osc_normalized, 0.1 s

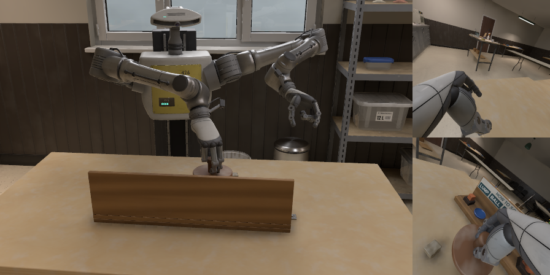R 738 95 82, 2 2 -100, 97 22 2, 19, tips 16 32 134, 26 67 135, 7 69 135, -11 47 60. L 525 441 133, 70 -21 -68, -28 -96 0, 38, tips 13 -14 134, 16 -88 135, 7 -47 80, -11 -43 71. Base. Camera 1836 -20 601, -93 8 -36, 9 100 -1

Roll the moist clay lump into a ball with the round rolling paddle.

[-0.037, -0.106, 0.022, 0.003, 0.005, -0.110, 0.92, 0.000, 0.000, 0.006, 0.000, 0.000, 0.000, 0.000, 0.000, 0.000, 0.000, 0.000, 0.000, 0.037, -0.124, -0.035, -0.004, 0.002, 0.033, 0.26, 0.000, 0.000, 0.000, 0.000, 0.000, 0.000, 0.000, 0.000, 0.000, 0.000, 0.000, 0.000, 0.000, 0.000, 0.000]
